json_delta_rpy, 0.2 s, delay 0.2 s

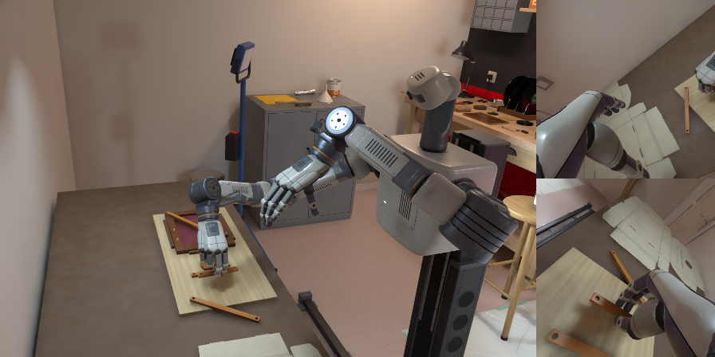R 619 -99 916, 0 1 -100, 2 100 1, 11, tips 15 32 125, 24 58 126, 7 58 126, -10 40 63, -22 39 57. L 519 141 1193, 0 0 -100, -100 0 0, 96, tips 15 12 123, 21 -106 124, 4 -106 125, -13 -107 122, -28 -104 102. Base. Camera 893 979 1651, -33 -86 -38, -94 34 4

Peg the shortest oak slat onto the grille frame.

{"right": {"position": {"x": 4.4, "y": -48.2, "z": 2.5}, "rotation": {"roll": 0.1, "pitch": -0.1, "yaw": -2.0}, "grip": 0.00}}
